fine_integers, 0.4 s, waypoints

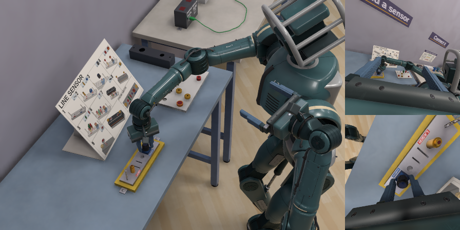R 583 -11 54, 0 -1 -100, 94 34 0, 37. L 238 267 531, 59 -80 -7, -78 -59 20, 110. Base. Camera 493 1111 1388, -1 -69 -72, -100 8 -6
58292,-1111,5390,18007,25662,-92,3674,23778,26703,53126,17527,-6723,14718,11000,0,0,0

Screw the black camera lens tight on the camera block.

58327,-1226,5461,5002,30950,-190,3674,23770,26691,53130,17528,-6725,14718,11000,-10,-1,-1
